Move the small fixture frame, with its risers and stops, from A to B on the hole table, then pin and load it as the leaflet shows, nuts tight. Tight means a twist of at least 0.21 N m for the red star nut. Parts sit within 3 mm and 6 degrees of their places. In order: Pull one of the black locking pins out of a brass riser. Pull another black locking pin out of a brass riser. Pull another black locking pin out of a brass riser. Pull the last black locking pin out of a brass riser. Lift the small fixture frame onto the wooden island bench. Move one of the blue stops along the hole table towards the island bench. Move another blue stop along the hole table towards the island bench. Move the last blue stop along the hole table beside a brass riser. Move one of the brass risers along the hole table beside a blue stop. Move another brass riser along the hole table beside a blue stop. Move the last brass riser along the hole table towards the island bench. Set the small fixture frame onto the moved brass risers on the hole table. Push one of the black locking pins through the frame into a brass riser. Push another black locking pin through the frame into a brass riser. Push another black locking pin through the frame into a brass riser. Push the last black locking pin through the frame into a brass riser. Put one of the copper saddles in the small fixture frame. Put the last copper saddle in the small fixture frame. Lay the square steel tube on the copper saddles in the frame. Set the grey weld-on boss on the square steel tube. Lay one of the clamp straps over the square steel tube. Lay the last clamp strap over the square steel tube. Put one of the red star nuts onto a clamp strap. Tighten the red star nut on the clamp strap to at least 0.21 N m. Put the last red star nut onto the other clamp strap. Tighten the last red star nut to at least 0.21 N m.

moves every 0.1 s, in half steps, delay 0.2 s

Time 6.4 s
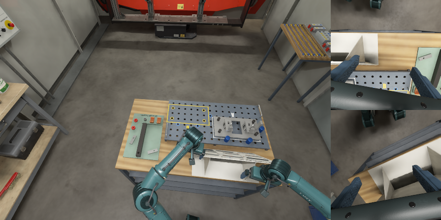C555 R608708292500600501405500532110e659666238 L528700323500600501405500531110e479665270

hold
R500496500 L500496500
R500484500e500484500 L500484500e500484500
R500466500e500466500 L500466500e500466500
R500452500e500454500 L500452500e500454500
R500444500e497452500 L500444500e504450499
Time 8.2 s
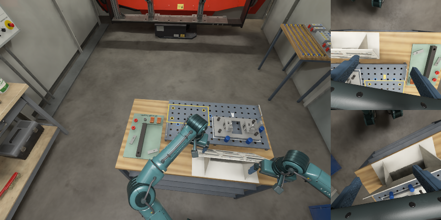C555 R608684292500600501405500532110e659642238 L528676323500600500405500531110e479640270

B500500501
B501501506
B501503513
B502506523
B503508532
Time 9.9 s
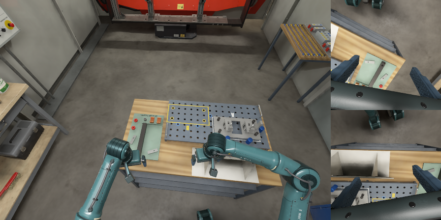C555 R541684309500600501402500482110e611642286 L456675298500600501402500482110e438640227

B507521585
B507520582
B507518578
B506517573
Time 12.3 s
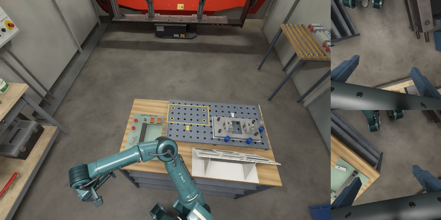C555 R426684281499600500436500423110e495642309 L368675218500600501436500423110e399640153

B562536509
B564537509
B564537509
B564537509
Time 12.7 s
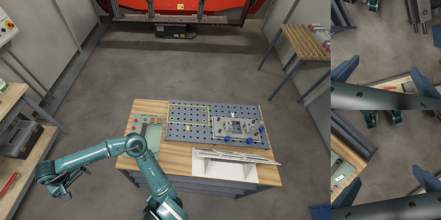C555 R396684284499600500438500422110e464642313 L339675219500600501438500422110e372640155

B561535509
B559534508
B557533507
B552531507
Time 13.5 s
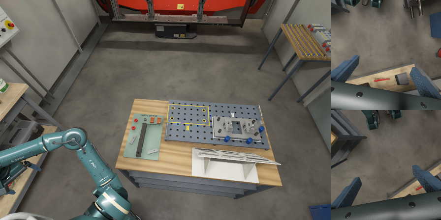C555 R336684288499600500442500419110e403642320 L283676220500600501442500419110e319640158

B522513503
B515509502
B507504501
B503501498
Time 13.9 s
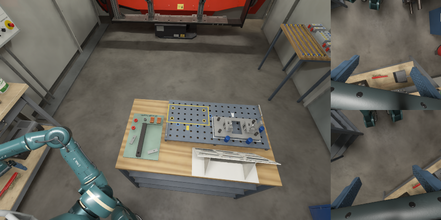C555 R321684289499600500443500418110e387642321 L268676220500600501443500418110e305640158

B504502493
B509505486
B514508478
B519510471
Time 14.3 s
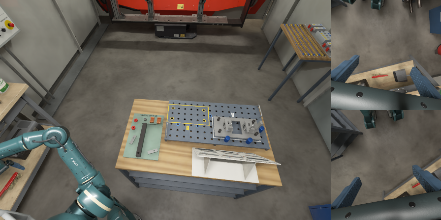C555 R319684289499600500442500418110e385642322 L266675221499600501442500418110e302640159

B523512464
B526514458
B530516451
B534518446
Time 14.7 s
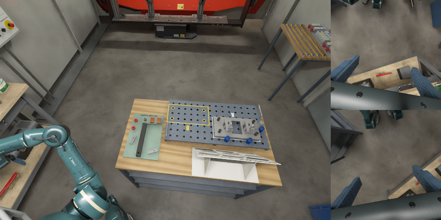C555 R317684296499600500436500423110e385642324 L258675233500600501436500423110e290640168

B538520440
B541521435
B544522431
B548523426
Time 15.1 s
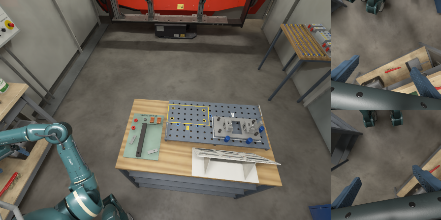C555 R314684311499600501425500434110e386642327 L246675257500600501425500434110e267640188

B550524422
B551525420
B552526418
B554526415
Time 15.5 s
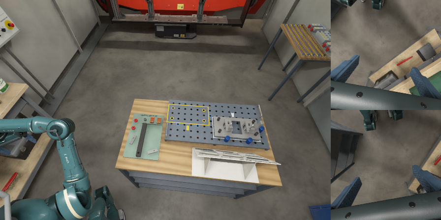C555 R313684331499600501413500452110e387642332 L236675293500600501413500451110e242640221

B555526413
B555526413
B556527411
B556527412
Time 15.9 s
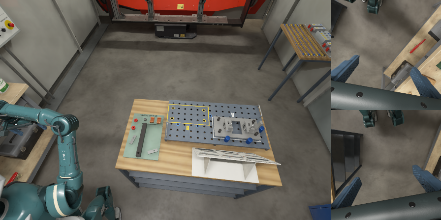C555 R318684354499600501403500474110e390642336 L234675336500600501403500474110e222640264

B556527413
B555527414
B553526417
B551525420
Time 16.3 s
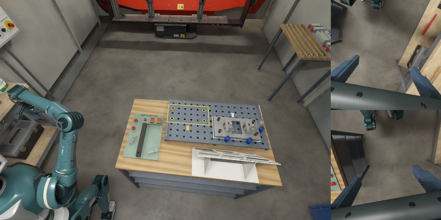C555 R329684375500600501400500500110e394642340 L243675379500600501400500500110e213640313

B549524423
B546522427
B544522430
B542521434
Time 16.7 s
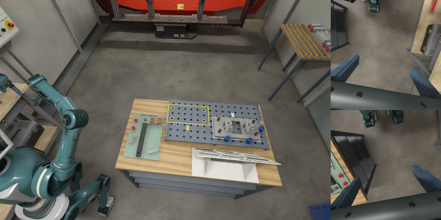C555 R344684393500600501403500523110e399642343 L261675417500600500403500523110e217640359

B538520439
B535518444
B531516450
B527514458
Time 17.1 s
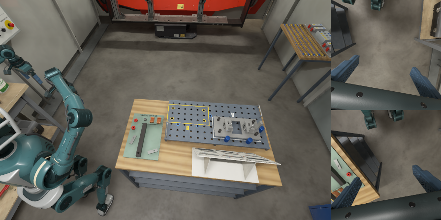C555 R358684404500600501409500541110e403642344 L282675443500600500409500541110e227640395

B522512465
B518510471
B514508477
B510505484
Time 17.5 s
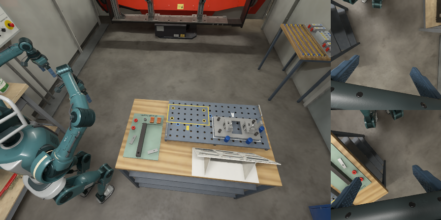C555 R370684409500600501415500553110e406642345 L299675458500600500415500553110e238640418

B505503491
hold
hold
hold
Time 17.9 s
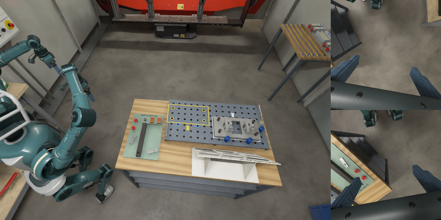C555 R374684411500600501418500557110e407642345 L306675463500600500418500557110e243640426

hold
hold
B501501500
B506503500
B512506500
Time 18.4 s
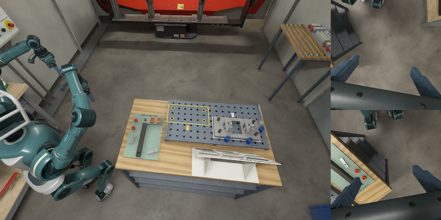C555 R374684411500600501418500557110e407642345 L306675463501600500418500557110e243640426

B519510499
B525514499
B532517499
B538520500
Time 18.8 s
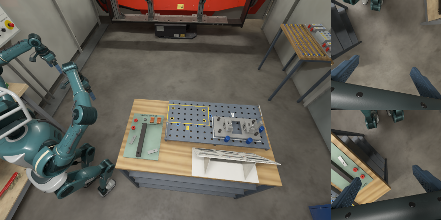C555 R375684415500600501418500557110e407642349 L306675468501600501418500557110e244640431

B542522499
B547525499
B551527499
B556530499
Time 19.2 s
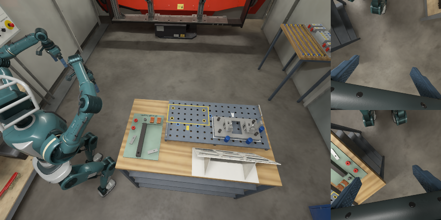C555 R377684432500600501418500557110e410642366 L309675485501600500418500557110e246640448

B560532499
B562533498
B563533498
B566535498
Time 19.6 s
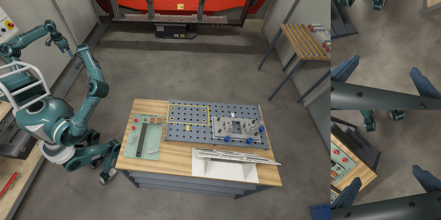C555 R380684458500600501418500558110e413642392 L312675511501600500418500557110e250640474

B567535499
B567536499
B566535499
B565535498
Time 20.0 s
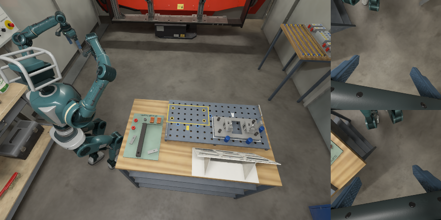C555 R385684488500600501419500558110e417642422 L317675541501600500418500558110e254640505

B563533498
B561532499
B557530499
B553529499
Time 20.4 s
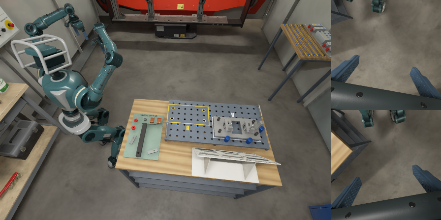C555 R389684518500600501419500558110e421642452 L321675572501600500419500558110e258640536

B550527499
B545524499
B539520499
B533517499
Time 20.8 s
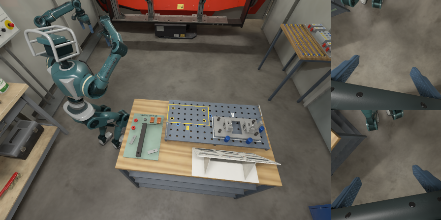C555 R392684544500600501419500559110e424642477 L325675597501600500419500558110e262640561

B528515499
B522512500
B515508500
B508504500
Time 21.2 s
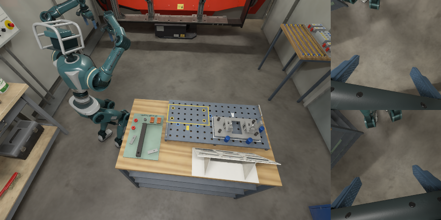C555 R395684560500600501419500559110e427642493 L328675614501600500419500559110e265640578

B503502498
B503502495
B507504488
B513506481
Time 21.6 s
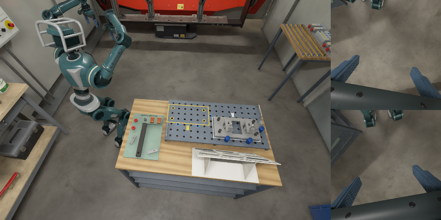C555 R396684565500600501419500559110e427642498 L329675619501600500419500559110e266640583

B518509474
B521511468
B525513462
B529514456
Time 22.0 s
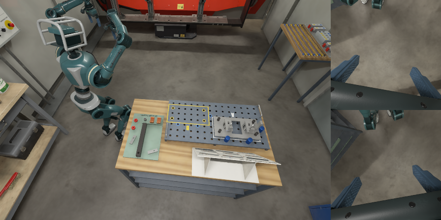C555 R401684566500600501422500563110e429642498 L336675623501600500422500563110e271640591

B534516449
B537518444
B540520438
B543521434
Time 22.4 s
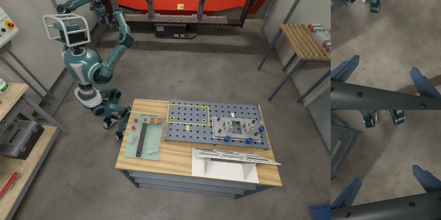C555 R412684569501600501431500572110e432642498 L356675634501600500430500572110e287640610

B547522429
B550522425
B552523422
B553524420
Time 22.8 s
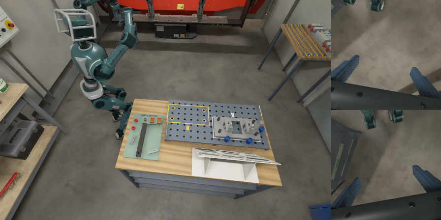C555 R431684571501600501446500584110e437642497 L387675645501600500445500584110e316640634

B555525417
B556525415
B558526413
B559526411
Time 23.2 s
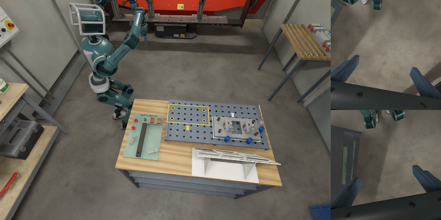C555 R454684568501600501466500594110e442642495 L429675650501600500466500594110e357640656

B559527411
B559526411
B558526413
B558526413
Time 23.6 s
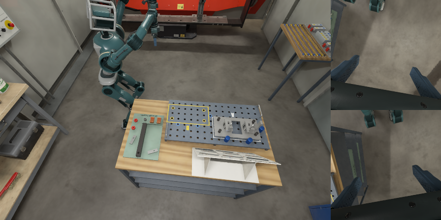C555 R478684559501600500492500600110e448642491 L474675645501600500491500600110e406640669

B556525415
B554524417
B552524421
B550523424
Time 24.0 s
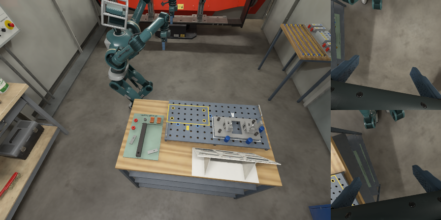C555 R498684544501600500517500599110e452642486 L517675628500600500517500599110e456640669

B548522427
B546522430
B543521434
B539519441
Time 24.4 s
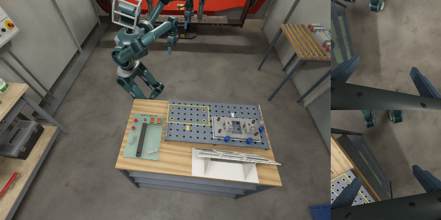C555 R512684527501600500538500592110e454642481 L549675605500600500538500592110e499640658

B536517445
B532516451
B528514457
B523512464
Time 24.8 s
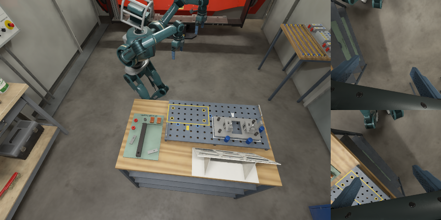C555 R520684512501600500554500584110e455642476 L570675582500600500554500584110e531640643

B520510469
B516508476
B511506483
B506503490
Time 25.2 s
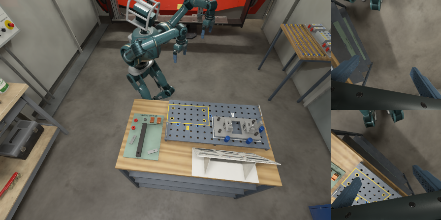C555 R524684501501600500563500577110e456642473 L582675565500600500563500578110e549640630

hold
hold
hold
hold
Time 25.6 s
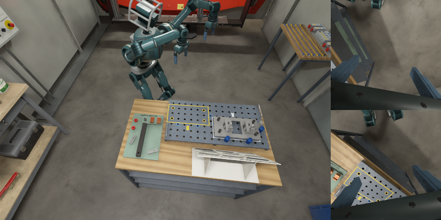C555 R525684498501600500566500575110e456642472 L585675560500600499566500575110e555640626

hold
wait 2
B501502498
B504504496
B507507493
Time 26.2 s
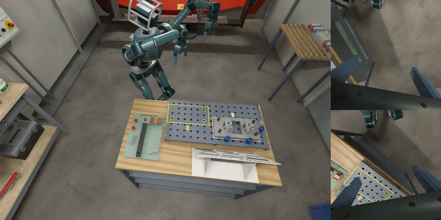C555 R525684498501600500566500575110e456642472 L585675560500600499566500575110e555640626

B509510490
B511514487
B514516485
B517519482
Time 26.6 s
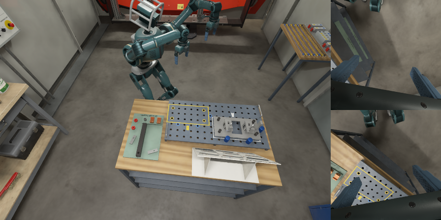C555 R527684497501600500567500574110e457642473 L588675558500600499567500574110e559640625

B519521479
B521523477
B523525475
B525527473
